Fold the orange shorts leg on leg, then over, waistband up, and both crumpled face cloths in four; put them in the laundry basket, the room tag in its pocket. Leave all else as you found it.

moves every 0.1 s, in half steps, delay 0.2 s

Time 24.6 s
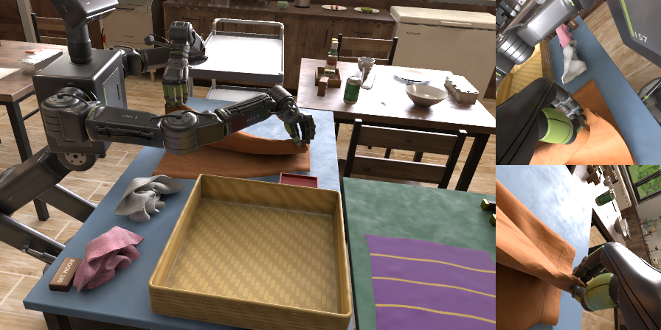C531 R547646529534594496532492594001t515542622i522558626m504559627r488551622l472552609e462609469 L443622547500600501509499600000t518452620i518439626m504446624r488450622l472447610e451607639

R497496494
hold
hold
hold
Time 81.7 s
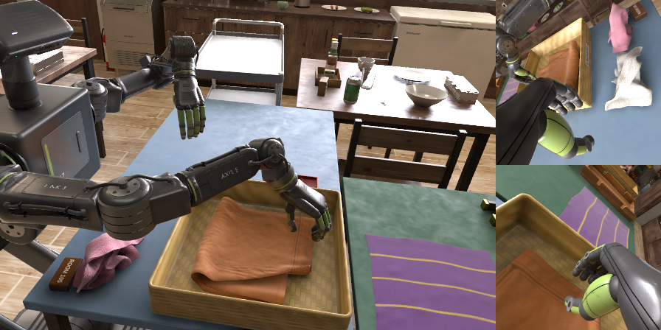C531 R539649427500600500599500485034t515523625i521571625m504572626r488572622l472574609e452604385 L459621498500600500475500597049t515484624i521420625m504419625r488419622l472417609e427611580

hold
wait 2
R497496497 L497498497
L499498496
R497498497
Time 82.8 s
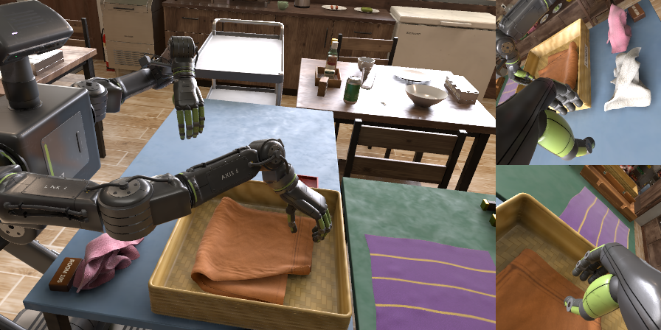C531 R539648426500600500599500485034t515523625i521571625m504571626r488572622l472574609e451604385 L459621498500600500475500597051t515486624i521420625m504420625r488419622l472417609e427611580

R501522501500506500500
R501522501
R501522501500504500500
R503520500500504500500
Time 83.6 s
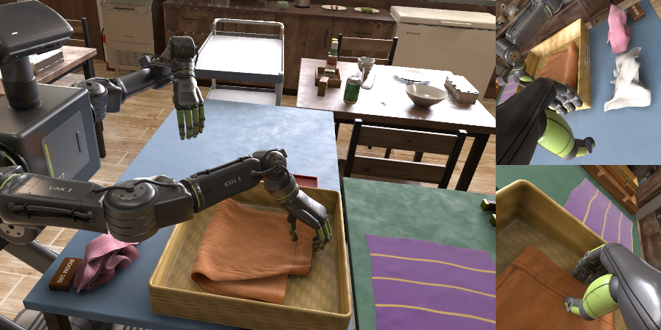C531 R540656427500600500598500480034t515523625i521571625m504571626r488572622l472574609e452608388 L459621498500600500475500597051t515486624i521420625m504420625r488419622l472417609e427611580

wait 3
R499502499
R499504499
R497504497
R496504499
R497504500
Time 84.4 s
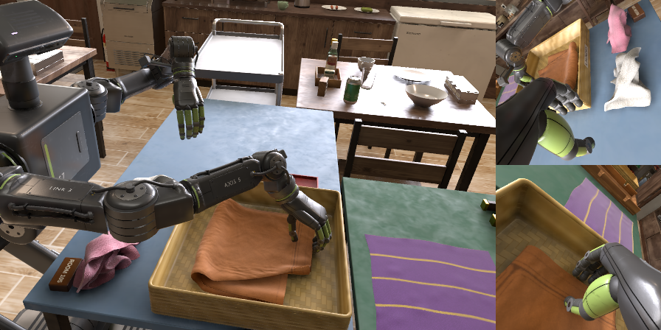C531 R540657427500600500598500481034t515523625i521571625m504571626r488572622l472574609e452609388 L459621498500600500475500597051t515486624i521420625m504420625r488419622l472417609e427611580

R499504499
R499504499
R499504499
R499504499501502499500
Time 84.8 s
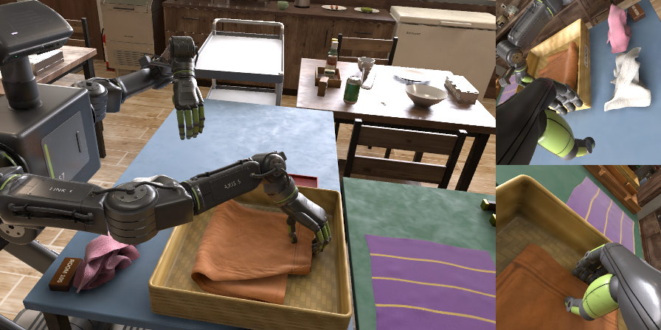C531 R540658427500600500598500481034t515523625i521571625m504571626r488572622l472574609e452609388 L459621498500600500475500597051t515486624i521420625m504420625r488419622l472417609e427611580

hold
R499504499500500500500
hold
Rt501501499
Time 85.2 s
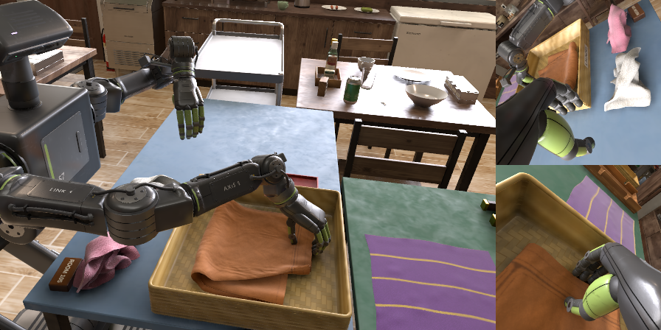C531 R540659427500600500598500480034t515522625i521571625m504571626r488572622l472574609e452610388 L459621498500600500475500597051t515486624i521420625m504420625r488419622l472417609e427611580

R496504499t501507499i500498500m500498499r500494500l500494500
R494504500t502518496i500492498m500495498
Rt503529491i499486496m500492497
R496504499t505536484i499481494m500489497r500497500l500498500
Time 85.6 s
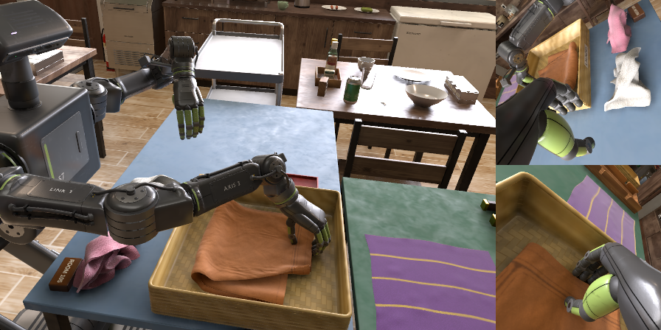C531 R540659427500600500598500480031t515524624i521570625m504570625r488569622l472571609e452610388 L459621498500600500475500597051t515486624i521420625m504420625r488419622l472417609e427611580

R494502497t504528486i499485495m500491497r500497500l500497500
R493500499t503518491i500488496m500492498r500496500l500496500
R493502499i500486496m500494499r500496500l500496500
R493502499t503516492i500484495m501494499r500496500l500496500
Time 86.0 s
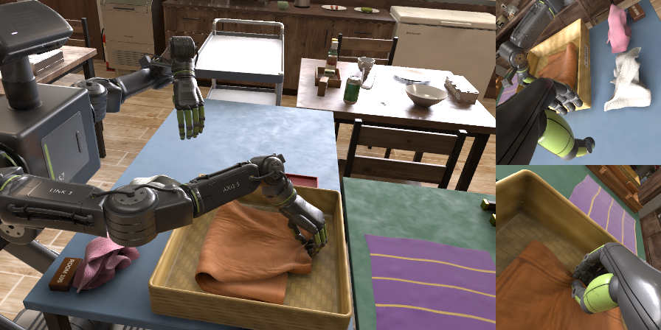C531 R539660428500600500598500480000t516548617i520560623m504561622r488564622l472566609e452610387 L459621498500600500475500597051t515486624i521420625m504420625r488419622l472417609e427611580

R493504499t502517491i499483494m501494499r500496500l500496500
R492504500t502519490i499482493m500493498r500496500l500496500
Rm500493498
R492506500t503519489i499481493r500497500l501498500
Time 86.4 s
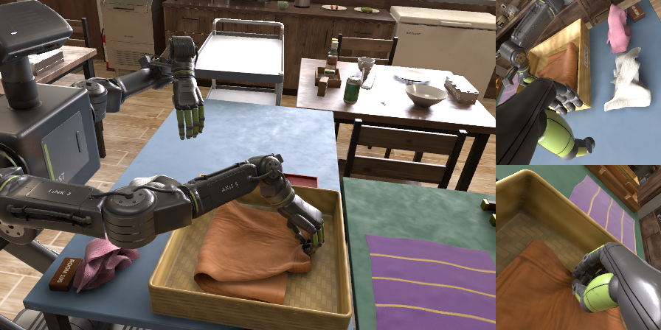C531 R538660428501600500598499480000t517549618i521561624m505558623r488560622l472561609e452610386 L459621498500600500475500597051t515486624i521420625m504420625r488419622l472417609e427611580

R492506500t503520489i499480493m501493498l501498500
R492506500
R492506500i498480492m500492497r500498499
Rt502522488i497479492m500492497r500497499l500498500
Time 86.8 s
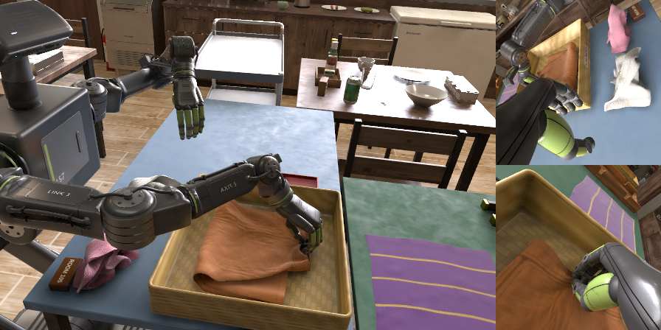C531 R537659428501600500598499480000t518549619i522560625m505557624r488557622l473558609e452610385 L459621498500600500475500597051t515486624i521420625m504420625r488419622l472417609e427611580

Rt502522487
R496506499i499478491m500492497r500498500
Rt503523486i499477490m500491496l500499500
Rr500499500l500499500
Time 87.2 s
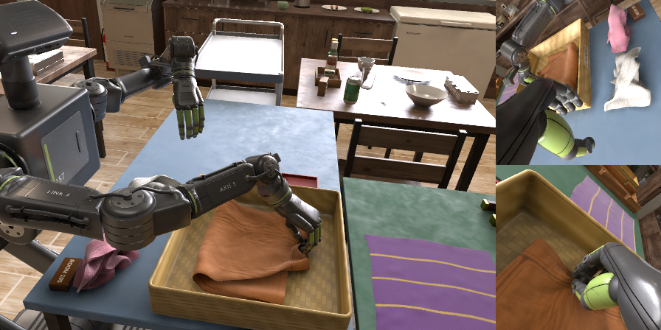C531 R537659428501600500598499480000t517549619i521561625m504556624r488554621l473556609e452610385 L459621498500600500475500597051t515486624i521420625m504420625r488419622l472417609e427611580

hold
Rt501524486i494478491r500499500l500499500
Ri493479491m501493497
Rr500499500
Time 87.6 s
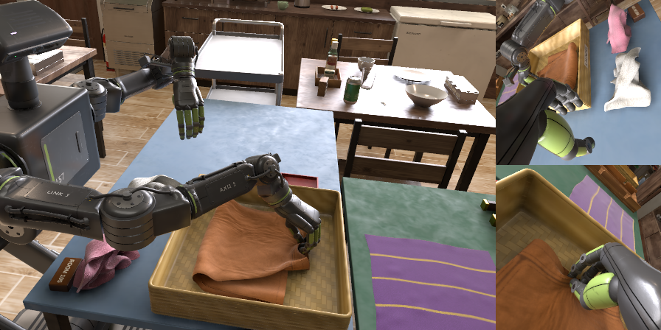C531 R537659427501600500598499480000t520549619i527559625m504553623r488553621l473555609e452610385 L459621497500600500475500597051t515486624i521420625m504420625r488419622l472417609e427611580

R496504499i495477490l500499500
R496498496
R494486497
R493474501t499524485m500493497r500499500
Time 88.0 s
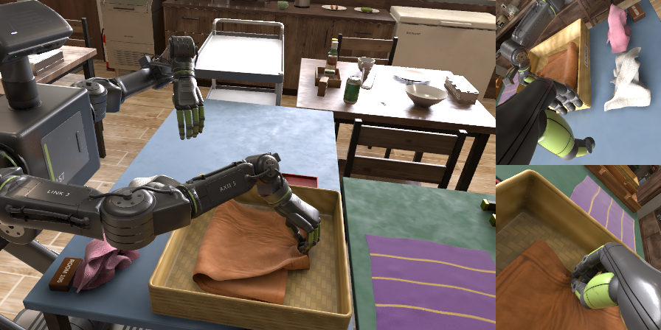C531 R537659428500600500598500480000t521550620i527559626m505553623r488553621l473554609e452610385 L459621498500600500475500597051t515486624i521420625m504420625r488419622l472417609e427611580

R490462501i490479491
R487454501l500499500
R484454501501500501500i493477491r500499500
R483454500i499475489
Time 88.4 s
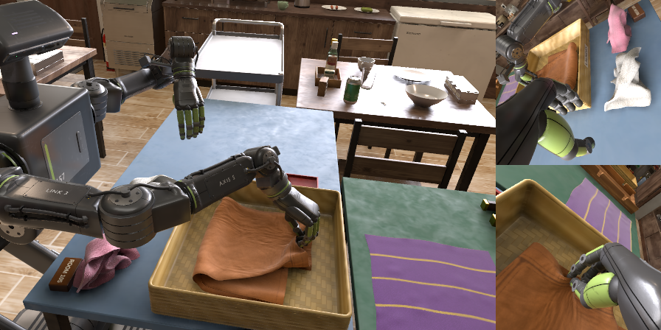C531 R535652428500600500598500480000t518551619i520561626m504550622r488552622l473554609e451607384 L459621498500600500475500597051t515486624i521420625m504420625r488419622l472417609e427611580

R482458501t502524486
R477458503i503473489
R473460504t499523486m500497499r500499500l500499500
R470462504t499523486
